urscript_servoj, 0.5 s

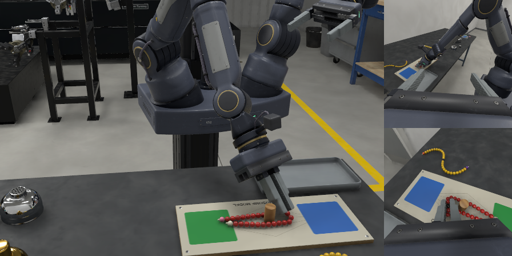R joints -25 53 -29 96 133 12 42, 645 -107 31, 68 20 -70, 28 -96 0, 9. L joints 11 -7 -1 124 55 68 68, 348 117 292, 25 -90 -36, -96 -28 3, 110. Torso joints 506. Camera 1154 -466 474, -86 29 -42, 32 95 0
servoj([-0.4444, 0.9257, -0.5047, 1.6795, 2.3157, 0.2151, 0.7279]) # right
rq_move(235) # right
servoj([0.1929, -0.1267, -0.0260, 2.1644, 0.9518, 1.1912, 1.1785]) # left
rq_move(0) # left
set_torso([0.506])

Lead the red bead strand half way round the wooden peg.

servoj([-0.4479, 0.9412, -0.5161, 1.6785, 2.3283, 0.2303, 0.7239]) # right
rq_move(209) # right
